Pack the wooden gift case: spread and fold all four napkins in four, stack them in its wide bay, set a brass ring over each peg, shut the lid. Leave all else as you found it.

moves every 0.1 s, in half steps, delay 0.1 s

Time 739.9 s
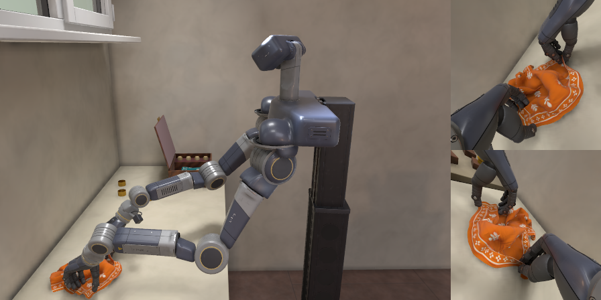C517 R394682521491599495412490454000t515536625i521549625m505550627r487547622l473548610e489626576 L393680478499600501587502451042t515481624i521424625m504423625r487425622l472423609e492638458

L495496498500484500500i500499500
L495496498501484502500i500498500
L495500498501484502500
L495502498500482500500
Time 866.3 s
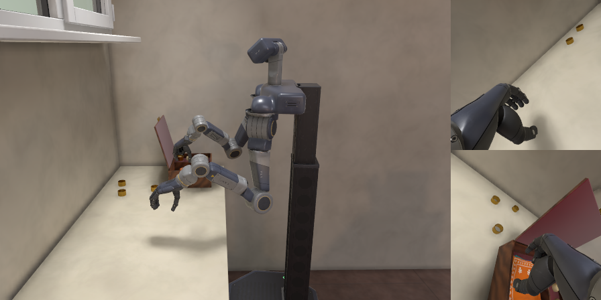C517 R445645676508597522406500534040t515509624i515584626m506544574r490540566l479539560e508637707 L441653560483598503597518485050t515485625i521421625m504421625r487420621l472418609e535652571

R484506423521478493500
R482508432520478494500
R473512449519476497500e464474479
R457520471517476498500
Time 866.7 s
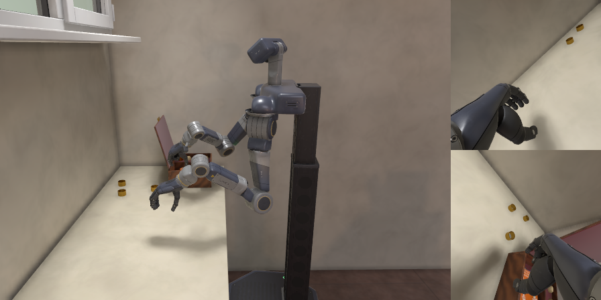C517 R440647662507592539401500517040t515509624i515584626m506544574r490540566l479539560e498631700 L441653560483598503597518485050t515485625i521421625m504421625r487420621l472418609e535652571

R442528488515480499500
R434536495511484499500
R430542497507486501500
R428544498505488502500
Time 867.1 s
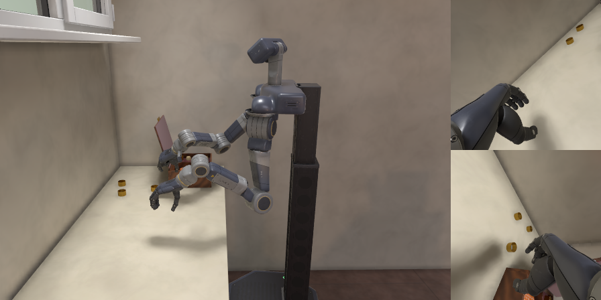C517 R426654660502588548400500504040t515509624i515584626m506544574r490540566l479539560e494627697 L441653560482598503597518485050t515485625i521421625m504421625r487420621l472418609e535652571

R434548504503490501500
R439550512501492502500
R450550525
R463544536499496503500
